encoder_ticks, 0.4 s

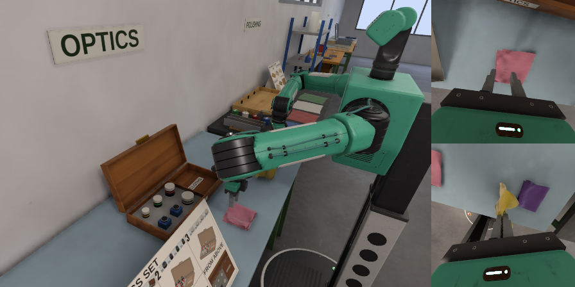R joints 78 39 -97 131 -107 85 -115, 390 -119 221, 1 0 -100, 47 -88 0, 2. L joints 88 52 -125 120 -112 59 -104, 431 253 107, 0 -1 -100, 1 -100 1, 33. Torso joints 775. Base. Camera 155 1039 829, 38 -79 -48, -88 -46 6
2935,2496,948,3539,831,3020,737,2,3044,2635,620,3414,770,2717,862,33,775,0,0,2048

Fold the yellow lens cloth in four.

2907,2408,937,3478,800,3015,769,0,3044,2635,620,3415,769,2717,862,33,775,0,0,2048
